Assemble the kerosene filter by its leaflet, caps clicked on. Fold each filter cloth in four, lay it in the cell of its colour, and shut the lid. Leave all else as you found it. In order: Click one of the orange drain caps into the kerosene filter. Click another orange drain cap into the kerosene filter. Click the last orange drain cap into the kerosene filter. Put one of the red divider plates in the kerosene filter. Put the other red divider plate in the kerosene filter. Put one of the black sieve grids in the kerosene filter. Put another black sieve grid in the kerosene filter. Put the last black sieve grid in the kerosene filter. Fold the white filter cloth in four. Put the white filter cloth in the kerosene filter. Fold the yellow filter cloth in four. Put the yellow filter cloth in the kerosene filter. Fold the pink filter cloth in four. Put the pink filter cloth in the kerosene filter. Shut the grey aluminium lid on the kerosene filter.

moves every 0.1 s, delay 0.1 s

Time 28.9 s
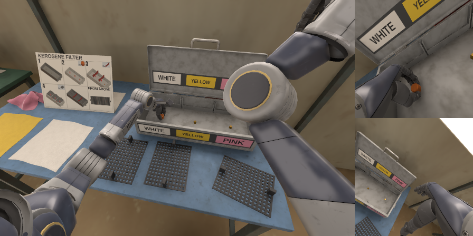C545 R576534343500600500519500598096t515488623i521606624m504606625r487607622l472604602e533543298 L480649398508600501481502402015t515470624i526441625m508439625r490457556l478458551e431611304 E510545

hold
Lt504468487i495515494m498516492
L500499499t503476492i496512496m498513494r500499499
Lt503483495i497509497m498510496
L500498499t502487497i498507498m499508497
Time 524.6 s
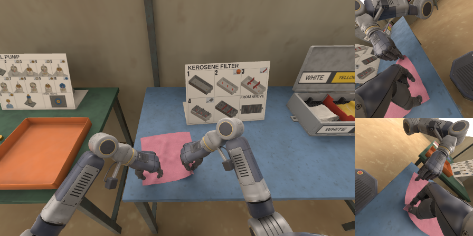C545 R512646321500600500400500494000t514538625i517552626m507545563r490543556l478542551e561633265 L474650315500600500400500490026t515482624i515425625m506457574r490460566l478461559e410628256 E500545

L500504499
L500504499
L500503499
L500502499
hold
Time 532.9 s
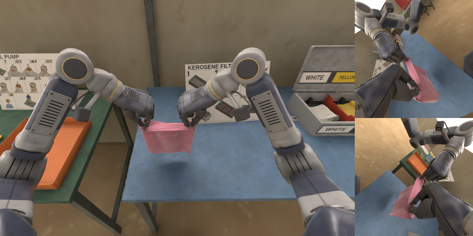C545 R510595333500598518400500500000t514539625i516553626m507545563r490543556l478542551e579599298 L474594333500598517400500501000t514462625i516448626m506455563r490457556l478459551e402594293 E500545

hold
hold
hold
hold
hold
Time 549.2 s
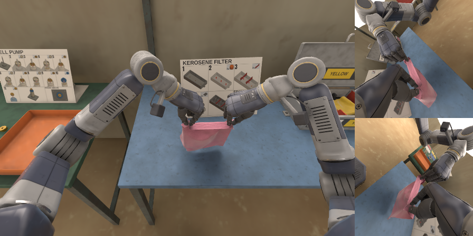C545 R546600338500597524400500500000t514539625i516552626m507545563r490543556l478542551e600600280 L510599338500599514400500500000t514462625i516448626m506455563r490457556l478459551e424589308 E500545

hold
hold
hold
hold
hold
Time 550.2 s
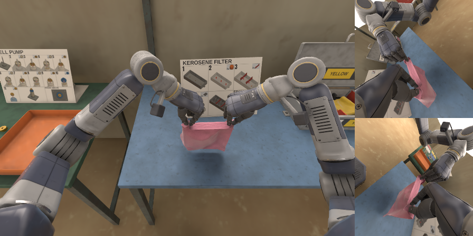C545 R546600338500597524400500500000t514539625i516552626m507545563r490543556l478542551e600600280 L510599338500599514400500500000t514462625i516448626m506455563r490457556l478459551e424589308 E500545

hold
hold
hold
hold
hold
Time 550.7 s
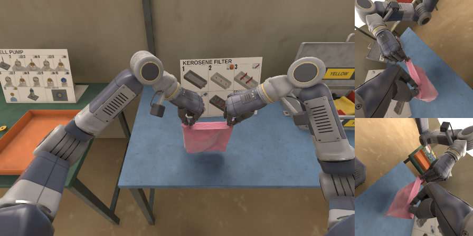C545 R546600338500597524400500500000t514539625i516552626m507545563r490543556l478542551e600600280 L510599338500599514400500500000t514462625i516448626m506455563r490457556l478459551e424589308 E500545

hold
hold
hold
hold
hold
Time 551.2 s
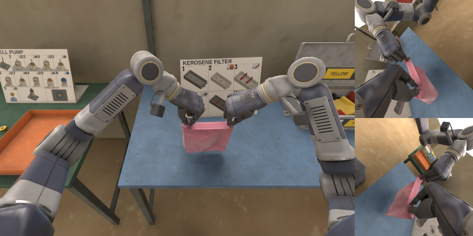C545 R546600338500597524400500500000t514539625i516552626m507545563r490543556l478542551e600600280 L510599338500599514400500500000t514462625i516448626m506455563r490457556l478459551e424589308 E500545

hold
hold
hold
hold
hold
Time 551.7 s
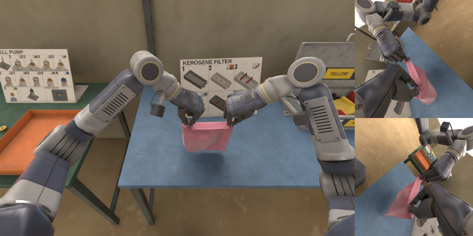C545 R546600338500597524400500500000t514539625i516552626m507545563r490543556l478542551e600600280 L510599338500599514400500500000t514462625i516448626m506455563r490457556l478459551e424589308 E500545

hold
hold
hold
hold
hold
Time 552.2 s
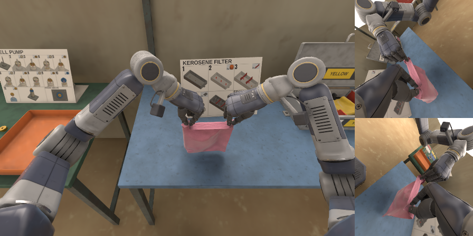C545 R546600338500597524400500500000t514539625i516552626m507545563r490543556l478542551e600600280 L510599338500599514400500500000t514462625i516448626m506455563r490457556l478459551e424589308 E500545

hold
hold
hold
hold
hold
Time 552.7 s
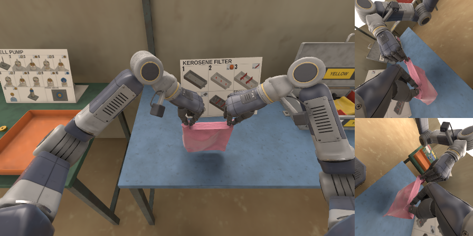C545 R546600338500597524400500500000t514539625i516552626m507545563r490543556l478542551e600600280 L510599338500599514400500500000t514462625i516448626m506455563r490457556l478459551e424589308 E500545

hold
hold
hold
hold
hold
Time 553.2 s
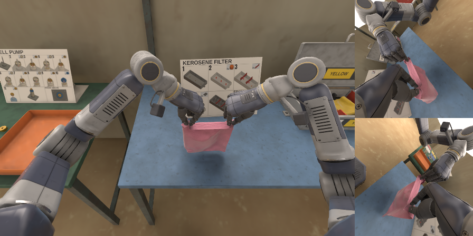C545 R546600338500597524400500500000t514539625i516552626m507545563r490543556l478542551e600600280 L510599338500599514400500500000t514462625i516447626m506455563r490457556l478459551e424589308 E500545

R497499498 L497499498
R495499498 L495499498
R490499497 L490499498
R486498496 L485498497
R482497496 L481498496
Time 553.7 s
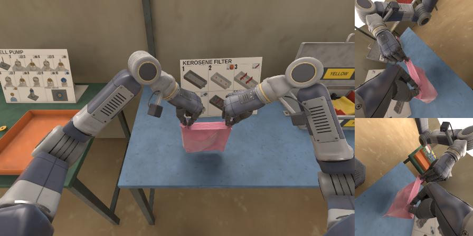C545 R543600338500597524400500500000t514539625i516552626m507545563r490543556l478542551e599600281 L508599338500599514400500500000t514462625i516448626m506455563r490457556l478459551e423589307 E500545

R478497495 L478498495
R476497495 L476498495
R476497495 L475497495
R476497494 L475497495500501500500
R476498494500501500500 L476498495
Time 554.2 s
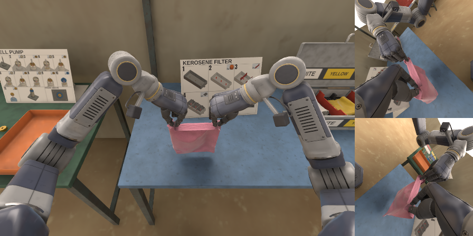C545 R532598336500597524400500500000t514539625i516552626m507545563r490543556l478542551e596600286 L496598336500599514400500500000t514462625i516447626m506455563r490457556l478459551e415592303 E500545

R477498495 L476498495e484502490
R477497495 L476497495e484500490
R476497494 L475497495
R476497494e491494510 L475498495
R476497495e491494510 L476498495
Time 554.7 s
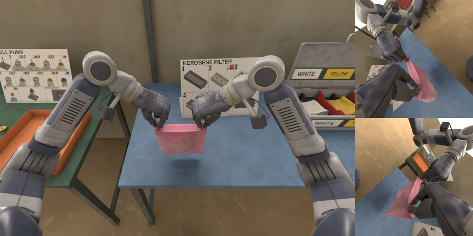C545 R519598334500597524400500501000t514539625i516553626m507545563r490543556l478542551e590598291 L483597334501599514400501501000t514462625i516447626m506455563r490457556l478459551e407594297 E500545

R477498495e490495510 L476498495
R478498495 L477498495
R480499496 L479499496500501501500
R488504499 L487504500
R497510503501501500500 L497510504
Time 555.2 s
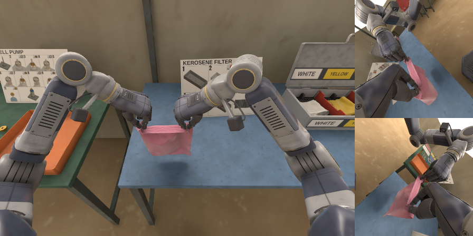C545 R506597332500597524400500501000t514539625i516553626m507545563r490543556l478542551e585595297 L471597333500599514400500501000t514462625i516447626m506455563r490457556l478459551e401596291 E500545

R506514507 L505514507
R512516510500500500500 L510515510
R515514513 L514513512
R516511514 L516511514
R516509515 L516510515
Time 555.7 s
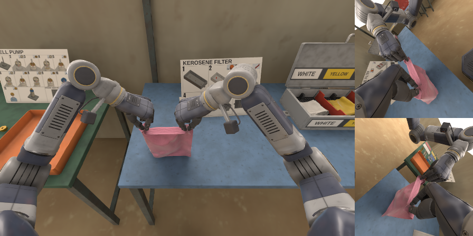C545 R509604337500597524400500502000t514539625i516553626m507545563r490543556l478542551e586600294 L473604337500599514400500502000t514462625i516447626m506455563r490457556l478459551e404599292 E500545

R516509515 L515509515
R516509515 L515508515
R516509516499500500500 L516508515
R515508516 L515508515
R514508515499500500500 L514508515e509495509
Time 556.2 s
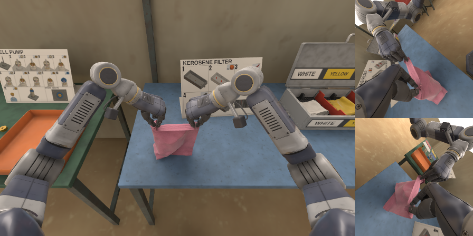C545 R517609345500597523400500501000t514539625i516553626m507545563r490543556l478542551e588601291 L482609346500599514400500502000t514462625i516447626m506455563r490457556l478459551e410598297 E500545

R512507512499500500500 L512507513
R509505510499500500500 L509505510
R506503506 L506503507
R503501503 L503502504
R502500501 L501500501
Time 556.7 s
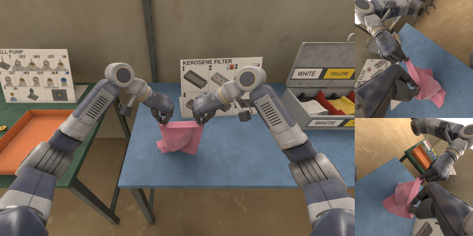C545 R523613352500598521400499501000t514539625i516552626m507545563r490543556l478542551e588601291 L488613352500599514400500502000t514462625i516447626m506455563r490457556l478459551e414596300 E500545

hold
L500499499
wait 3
R500500501 L500500500
R501500503 L500500503
R502500507e500493504 L501500507501500500500
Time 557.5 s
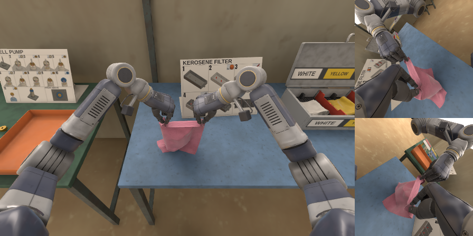C545 R524613353500598521400500501000t514539625i516552626m507545563r490543556l478542551e588601291 L488613353500599514400500502000t514462625i516447626m506455563r490457556l478459551e415596300 E500545

R503500511 L503500511
R504501515 L504501515501500500500
R504501518 L504501518502500500500
R504501520 L504501519503500500500
R504502520 L503502519
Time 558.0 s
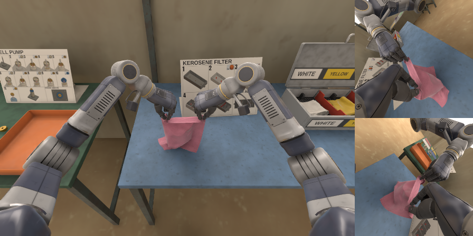C545 R525614360500598521400500501000t514539625i516552626m507545563r490543556l478542551e587598294 L490614360500599516400500502000t514462625i516447626m506455563r490457556l478459551e418594303 E500545

R504503520500500499500 L503504519502500500500
R504504519 L503504519503500500500
R503503516 L502503516
R502503512 L502502512502500500500
R502502507 L501501507
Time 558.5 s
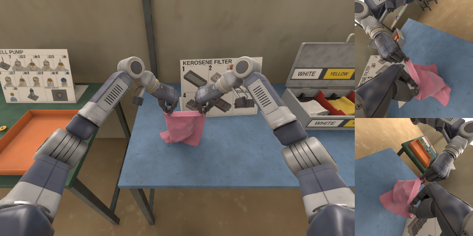C545 R528616370500598521400500501000t514539625i516552626m507545563r490543556l478542551e583593298 L492616371500598519400500502000t514462625i516447626m506455563r490457556l478459551e424591306 E500545

R501500504 L500501503
L500500501
hold
hold
hold
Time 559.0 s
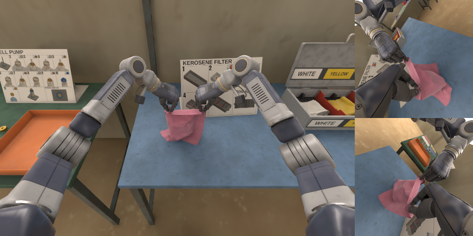C545 R528616373500598521400500501000t514539625i516552626m507545563r490543556l478542551e582592300 L493617374500598520400500502000t514462625i516447626m506455563r490457556l478459551e426590307 E500545

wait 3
R500497499 L499497499
R499494499 L498494499
R498489499 L498489499
R498485498 L497485498
R496480499 L496480498e497487504
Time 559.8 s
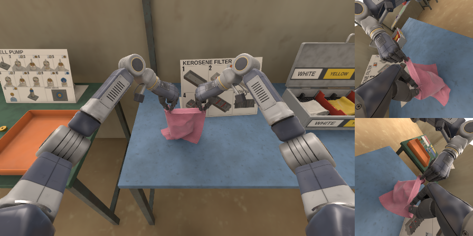C545 R528614373500598521400500501000t514539625i516552626m507545563r490543556l478542551e581591300 L492614374500598520400500502000t514462625i516447626m506455563r490457556l478459551e425589307 E500545

R494476500e497484508 L494476500
R491475502e495480509 L490475502
R489477503 L488477503
R486481504 L485481504
R483485504 L483486505
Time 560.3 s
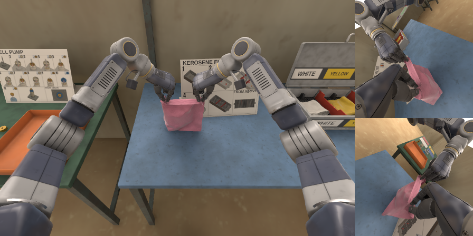C545 R524602375501598521400500501000t514539625i516553626m507545563r490543556l478542551e579583304 L488602375501598520400500502000t514462625i516447626m506455563r490457556l478459551e424582309 E500545

R484491504 L483491504
R486497503 L485496502
R489499501 L489499501
R494500499 L493500500
R498500499 L497500499
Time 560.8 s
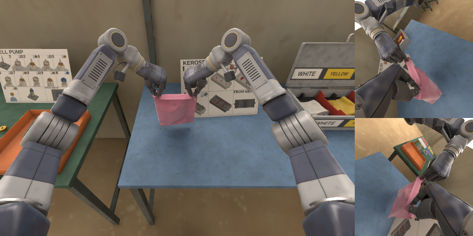C545 R516598377501598521400500501000t514539625i516552626m507545563r490543556l478542551e574579307 L481598378501598520400500502000t514462625i516447626m506455563r490457556l478459551e422579309 E500545

hold
hold
hold
hold
hold
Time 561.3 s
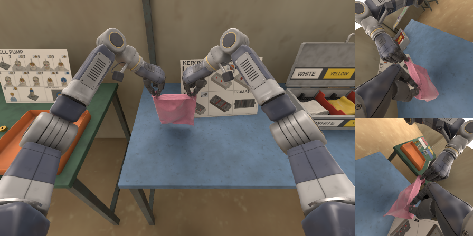C545 R515598377500598521400500501000t514539625i516552626m507545563r490543556l478542551e573579307 L480598378501598520400500502000t514462625i516447626m506455563r490457556l478459551e421579309 E500545

hold
hold
hold
hold
hold
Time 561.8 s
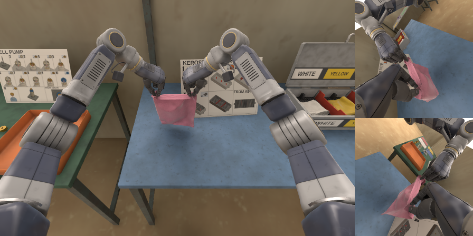C545 R515598377500598521400500501000t514539625i516552626m507545563r490543556l478542551e573579307 L480599378500598520400500502000t514462625i516447626m506455563r490457556l478459551e421579309 E500545

hold
hold
hold
hold
hold
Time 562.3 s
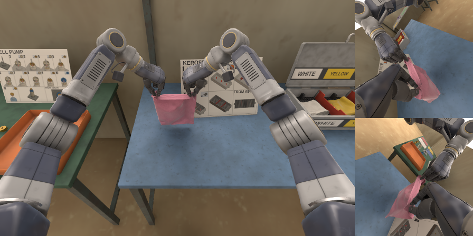C545 R515598377500598521400500501000t514539625i516552626m507545563r490543556l478542551e573579307 L480599378500598520400500502000t514462625i516447626m506455563r490457556l478459551e422579309 E500545

hold
hold
hold
hold
hold
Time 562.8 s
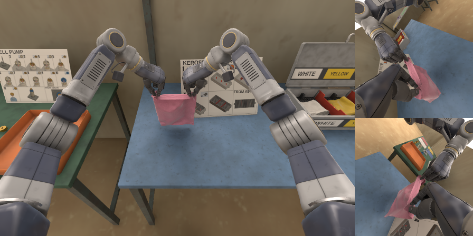C545 R515598377500598521400500501000t514539625i516552626m507545563r490543556l478542551e573579307 L480599378500598520400500502000t514462625i516447626m506455563r490457556l478459551e422579309 E500545

hold
hold
hold
hold
hold
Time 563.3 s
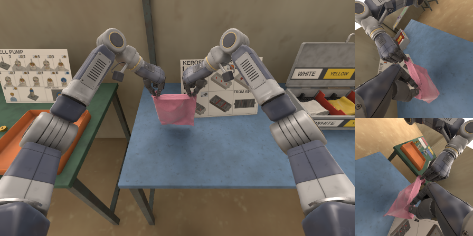C545 R515598377500598521400500501000t514539625i516552626m507545563r490543556l478542551e573579307 L480599378500598520400500502000t514462625i516447626m506455563r490457556l478459551e422579309 E500545

hold
hold
hold
hold
hold
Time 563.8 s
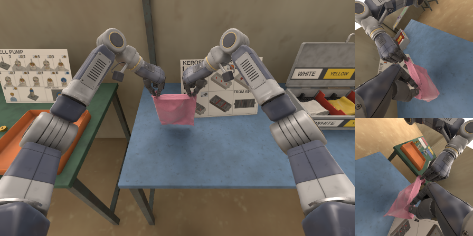C545 R515598377500598521400500501000t514539625i516552626m507545563r490543556l478542551e573579307 L480599378500598520400500502000t514462625i516447626m506455563r490457556l478459551e422579309 E500545

hold
hold
hold
hold
hold
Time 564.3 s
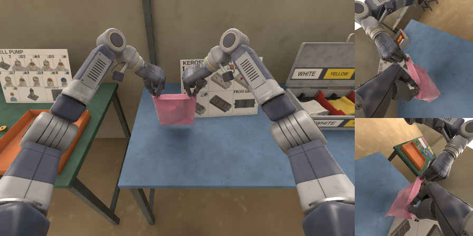C545 R515598377500598521400500501000t514539625i516552626m507545563r490543556l478542551e573579307 L480599378500598520400500502000t514462625i516447626m506455563r490457556l478459551e422579309 E500545

hold
hold
hold
hold
hold
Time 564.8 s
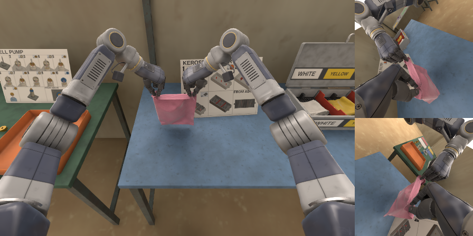C545 R515598377500598521400500501000t514539625i516552626m507545563r490543556l478542551e573579307 L480599378500598520400500502000t514462625i516447626m506455563r490457556l478459551e422579309 E500545

hold
hold
hold
hold
hold
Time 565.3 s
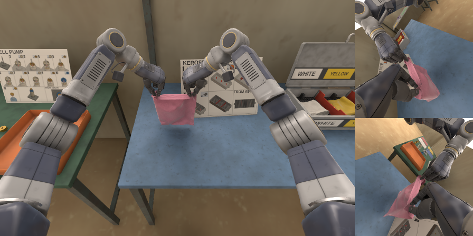C545 R515598377500598521400500501000t514539625i516552626m507545563r490543556l478542551e573579307 L480599378500598520400500502000t514462625i516447626m506455563r490457556l478459551e422579309 E500545

hold
hold
hold
hold
R501501498 L501501498
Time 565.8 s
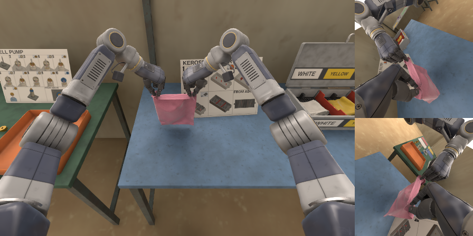C545 R515598377500598521400500501000t514539625i516552626m507545563r490543556l478542551e573579307 L480599378500598520400500502000t514462625i516447626m506455563r490457556l478459551e422579309 E500545

R502503497 L502503497
R505506496 L504506496
R507508494 L506508495
R510511492 L510511492
R514512491 L513512490
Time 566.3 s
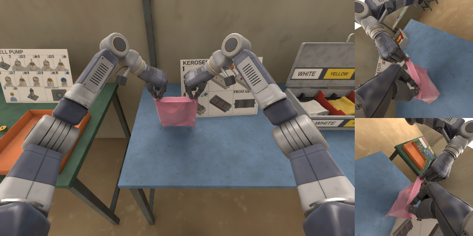C545 R518602375501598521400500501000t514539625i516552626m507545563r490543556l478542551e575582306 L482602376500598520400500502000t514462625i516447626m506455563r490457556l478459551e422581309 E500545

R515511489 L515511489
R516510487 L515510487
R515510486 L514510486
R513510485 L512510485
R510511483 L510511483499500500500e497508496
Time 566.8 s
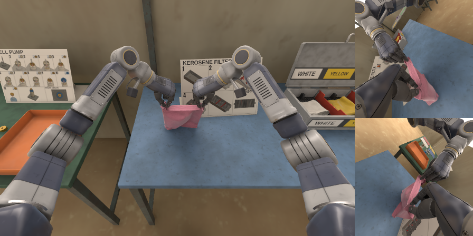C545 R525608369500598521400500501000t514539625i516552626m507545563r490543556l478542551e582589301 L490608370500598521400500502000t514462625i516447626m506455563r490457556l478459551e422587307 E500545

R508512482 L508511482498500500500
R507512482e511512487 L506512482
R507512482 L506512482499500500500
R505512482499500500500 L505513482498500500500
R503513481 L502513482
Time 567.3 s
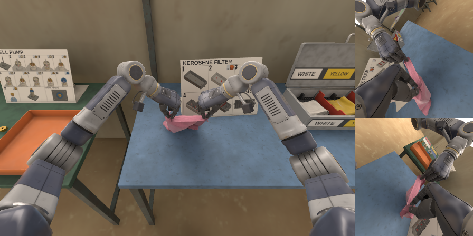C545 R529615360501598521400500501000t514539625i516552626m507545563r490543556l478542551e588597293 L494615361500598518400500502000t514462625i516447626m506455563r490457556l478459551e420594304 E500545

R501512481499500500500 L500512481499500500500
R500512481498500500500 L500512481
R500513482498500500500 L499513481499500500500
R500513482498500500500 L499513482
R499513482498500500500 L498513482499500500500
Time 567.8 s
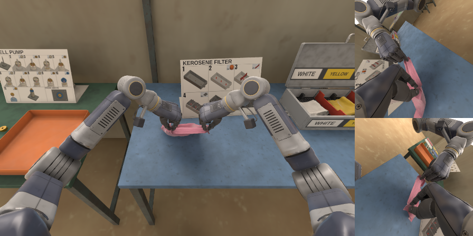C545 R530623350500598518400500502000t514539625i516552626m507545563r490543556l478542551e590605286 L494623351500599516400500501000t514462625i516447626m506455563r490457556l478459551e417601299 E500545

R498513482 L497514482
R497513482498500500500 L497514482499500500500
R497512483e502509490 L496512483
R497511486499500500500e502507491 L497510485499501500500
R498508488499500500500 L498509488
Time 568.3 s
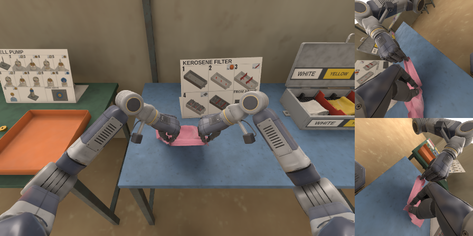C545 R528630341500599515400500502000t514539625i516552626m507545563r490543556l478542551e590612279 L493630342501599515400500501000t514462625i516447626m506455563r490457556l478459551e415609292 E500545

R499505492 L498506492
R499504495 L498503495
L499501497
hold
hold
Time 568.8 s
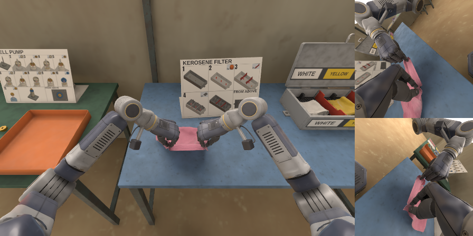C545 R528632339500599515400500502000t514539625i516552626m507545563r490543556l478542551e590615276 L492632339501599514400500502000t514462625i516447626m506455563r490457556l478459551e414612288 E500545

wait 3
R500500497 L499500498
R499502496499500500500 L498502497499500500500
R498504494 L497504494e497500497
R496506492499500500500 L496506492
R495508489 L495508489499500500500
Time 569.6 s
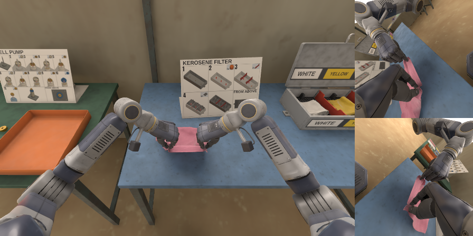C545 R527634337500599513400500502000t514539625i516552626m507545563r490543556l478542551e590615275 L491634338501599513400500502000t514462625i516447626m506455563r490457556l478459551e413612287 E500545

R495510487499500499500 L494510487
R494511487498500500500 L494511487498500500500
R494511487498500500500 L494512487
R495512487498500500500 L494512487498500501500
R495512488498500500500 L494512488498500501500
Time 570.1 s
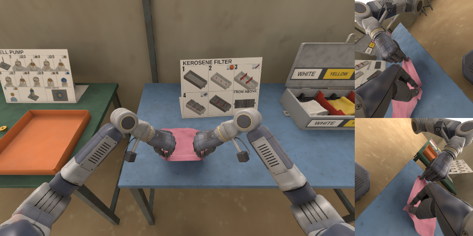C545 R524640331500599511400500502000t514539625i516552626m507545563r490543556l478542551e588620271 L488640331501599511400500502000t514462625i516447626m506455563r490457556l478459551e411617281 E500545

R495513488498500500500 L495513488497500500500
R496514488497500500500 L495514488497500500500
R497514489497500500500 L496514488497500500500
R497513490497500499500 L496513490497500500500
R497511491496500499500 L497511492496500500500
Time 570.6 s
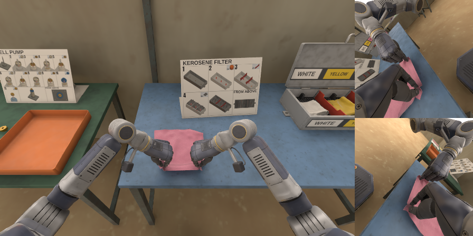C545 R521648325500600505400500502000t514539625i516552626m507545563r490543556l478542551e585624265 L486648325501600505400500502000t514462625i516447626m506455563r490457556l478459551e411622273 E500545

R498509493496500500500 L498509493496500500500
R499506495497500500500 L499506495
R500503497 L499504496499500501500
R500501498 L499501498499500501500
L500500499
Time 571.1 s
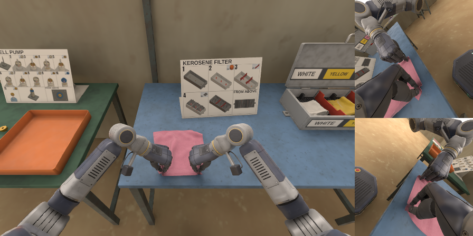C545 R520651322500600500400500502000t514539625i516552626m507545563r490543556l478542551e584626264 L485652322500600500400500502000t514462625i516447626m506455563r490457556l478459551e412624270 E500545

hold
hold
R500501499 L499501499
R500502498 L499502499
R500503498 L499503498
R500503499 L499503498
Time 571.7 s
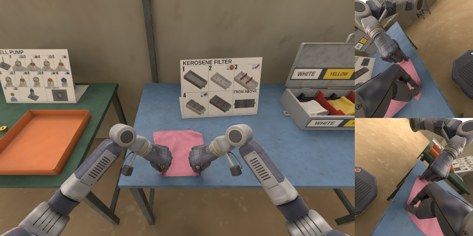C545 R520652322500600500400500502000t514539625i516552626m507545563r490543556l478542551e584626263 L485652322500600500400500502000t514462625i516447626m506455563r490457556l478459551e412624270 E500545

Le497499501
hold
hold
hold
hold
hold
